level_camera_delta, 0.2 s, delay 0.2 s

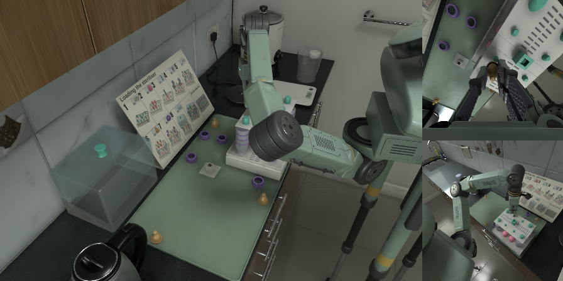R 119 598 925, 0 100 -1, 99 0 15, 18. Base. Camera 1701, -1 64 77, 100 2 0

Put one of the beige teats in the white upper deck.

R505510511501500500497 B500500500
